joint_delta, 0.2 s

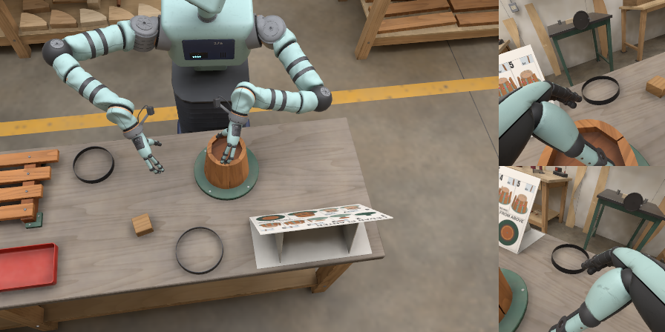R joints 100 85 -88 117 98 -42 78, 520 -176 1045, -5 50 -87, 100 6 -2, 81, tips 12 -10 103, 18 88 105, 3 90 105. L joints 75 47 -47 122 82 -102 133, 496 28 1045, 7 -50 -87, -99 -16 2, 81, tips 12 10 103, 18 -89 104, 3 -90 105. Torso joints 226. Base. Camera 1233 18 2381, -45 7 -89, 6 100 4

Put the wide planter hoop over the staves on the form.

R504451508420550480451500t500500500i500500500m500500500 L512485507426497527432500t500500500i500500500m500500500 B500500500
